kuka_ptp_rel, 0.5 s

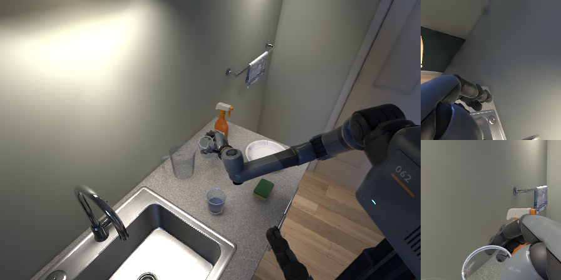R joints -15 36 -4 96 -37 -81 145, 432 -605 193, 52 -55 -66, -46 -83 32, 61, tips 17 7 124, 27 83 125, 6 85 125, -16 81 121. L joints 47 59 -4 120 -110 80 -63, 524 78 619, 33 -88 -35, -82 -45 36, 96, tips 17 13 122, 29 -106 124, 6 -107 125, -18 -107 121. Torso joints 909. Camera 583 168 910, -16 -73 -66, -98 19 3

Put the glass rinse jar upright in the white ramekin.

R: PTP_REL {A1 -4.95, A2 -0.26, A3 12.92, A4 -3.98, A5 11.80, A6 12.61, A7 9.50}
R: GRIP(45.6)
L: PTP_REL {A1 -0.02, A2 0.00, A3 -0.02, A4 0.09, A5 -0.04, A6 0.00, A7 0.07}
